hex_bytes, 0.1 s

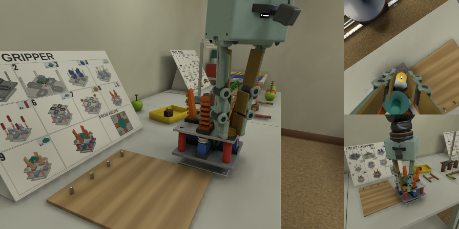R 124 148 396, -2 100 5, -93 0 -37, 30. Base. Camera 278, 1 31 95, 100 -2 0

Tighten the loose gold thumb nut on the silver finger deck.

8008008007F583B6C8D44800800800
